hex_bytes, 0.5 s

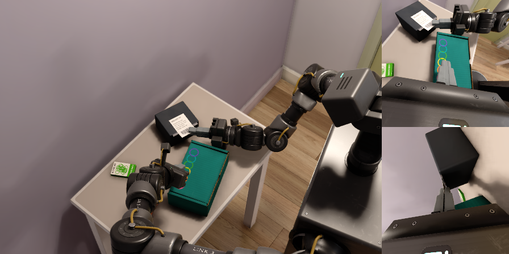R -11 1478 1017, -96 13 23, 10 98 -15, 0. L -47 1406 827, 36 70 61, 88 -4 -47, 0. Base. Camera 1558, -1 82 57, 100 1 0

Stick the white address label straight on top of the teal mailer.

7415E772B7D07027CDF88800800800800800800FFF800800800
